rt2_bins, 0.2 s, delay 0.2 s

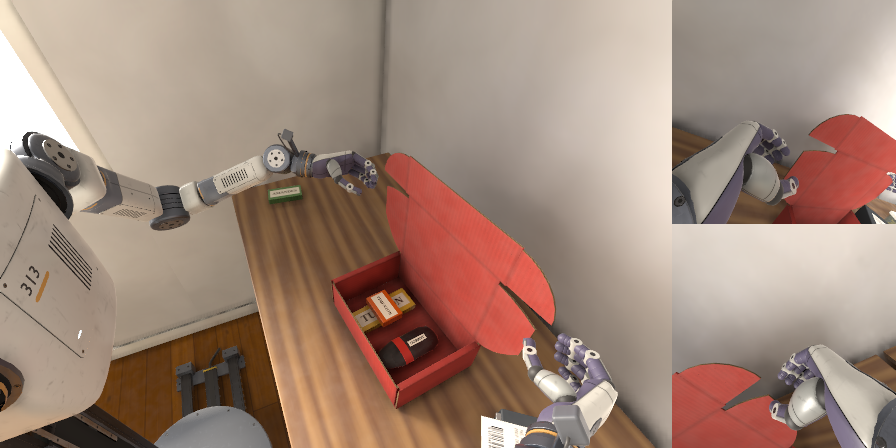R 727 -258 246, 33 90 -28, 94 -34 0, 32, tips 15 23 124, 21 70 125, 4 71 126, -12 71 122, -27 73 109. L 645 209 234, 33 -90 -29, -94 -29 -18, 32, tips 15 -23 124, 21 -70 125, 4 -71 125, -12 -71 122, -28 -73 109. Camera 383 -387 735, 21 69 -69, 94 -35 -6

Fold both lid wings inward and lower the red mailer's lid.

0 128 129 127 128 128 128 169 128 128 128 128 128 128 128 128 128 128 128 128 128 128 128 138 122 131 123 139 147 169 128 128 128 128 128 128 128 128 128 128 128 128 128 128 128
